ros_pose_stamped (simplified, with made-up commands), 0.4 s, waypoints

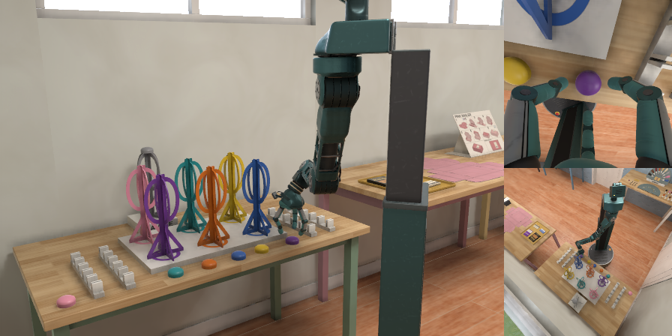R 310 -347 775, 0 0 -100, -83 -56 0, 71, tips 0 -44 153, 38 22 153, -38 22 152. Base. Camera -165 1317 1416, 35 -91 -22, -94 -35 -2
pose: {position: {x: 0.3102, y: -0.3475, z: 0.7752}, orientation: {x: 0.883, y: -0.469, z: 0.000, w: 0.001}}
gripper: {position: 0.0711}
thumb: {thumb_x: 0.0000, thumb_y: -0.0439, thumb_z: 0.1528}
index: {index_x: 0.0380, index_y: 0.0219, index_z: 0.1525}
middle: {middle_x: -0.0380, middle_y: 0.0219, middle_z: 0.1525}
base: {forward: 0.0000, left: 0.0000, turn_left: 0.000}

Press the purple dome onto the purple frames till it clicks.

pose: {position: {x: 0.3082, y: -0.3476, z: 0.7357}, orientation: {x: 0.883, y: -0.469, z: 0.000, w: 0.000}}
gripper: {position: 0.0342}
thumb: {thumb_x: 0.0000, thumb_y: -0.0254, thumb_z: 0.1528}
index: {index_x: 0.0230, index_y: 0.0137, index_z: 0.1526}
middle: {middle_x: -0.0230, middle_y: 0.0137, middle_z: 0.1525}
